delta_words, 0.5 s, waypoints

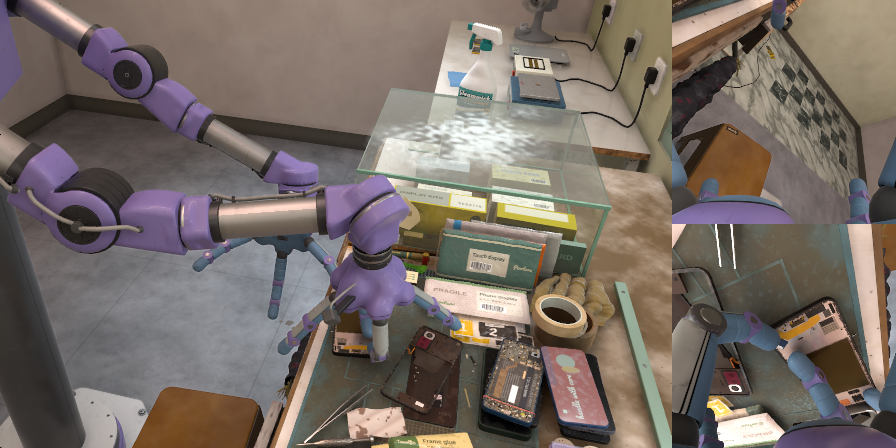R 90 709 697, 7 100 0, -16 1 99, 19, tips 0 -19 163, 146 0 158, 0 19 163, -146 0 157. L -97 704 837, -16 31 -94, 0 -95 -31, 195, tips 0 137 159, 138 0 161, 0 -138 162, -138 0 162. Camera 725, 2 56 83, 100 -4 0

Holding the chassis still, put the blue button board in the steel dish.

R down 6 away 1 tipaway 0 open 1t500500500i500500500m500501500r501500501 L left 1 down 1 tipleft 1t500500500i503497498m500500500r500500500
